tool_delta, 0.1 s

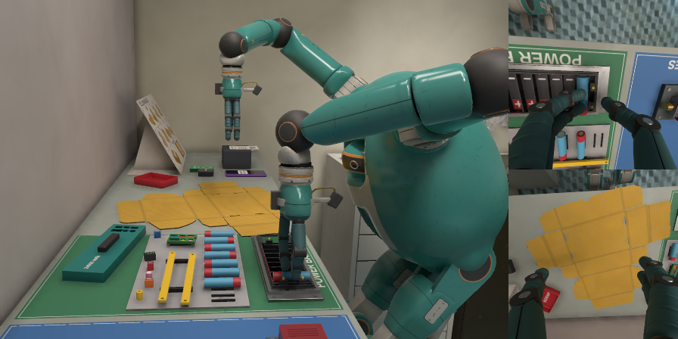R -61 176 1286, 0 100 0, 10 0 -99, 126, tips 0 -75 146, 12 74 147, -12 74 147. L 78 335 745, 1 99 -10, 10 -10 -99, 21, tips 0 20 146, 12 -18 147, -12 -18 146. Base. Camera 386, 1 22 98, 100 -3 0

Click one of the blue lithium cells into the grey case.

R500500500 L500499510500500500501t500500500i500499500m500499500 B500500500
